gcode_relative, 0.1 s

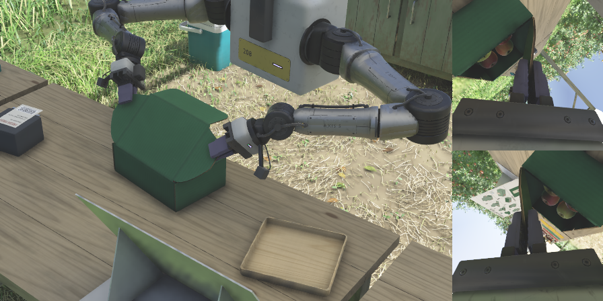R 495 -110 965, 54 65 -52, -66 -5 -75, 6. L 488 238 965, 57 -63 -52, 66 -2 75, 5. Base. Camera 1420 1267 1846, -58 -62 -54, -74 68 1

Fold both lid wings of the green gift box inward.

T1 G91 G1 X0.3 Y0.1 Z0.1 A0.0 B0.0 C0.0 S3.4
T2 G91 G1 X0.1 Y-0.6 Z0.4 A0.0 B0.0 C0.0 S1.9
